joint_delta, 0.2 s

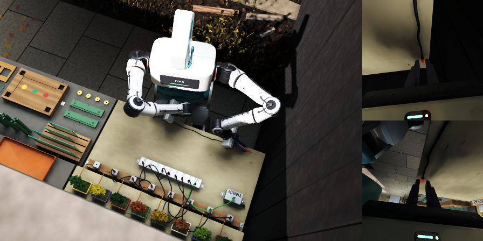R joints 104 -7 -117 115 116 -97 29, 225 -134 32, -9 -71 -70, 99 -12 0, 19. L joints 114 50 -138 131 67 -100 -20, 353 407 32, 11 69 -71, -99 17 1, 19. Torso joints 301. Base. Camera 990 117 1793, -39 -5 -92, -15 99 2

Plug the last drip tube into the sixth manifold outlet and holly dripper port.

R490501484514481513504500 L462533516504446485479500 B500500500
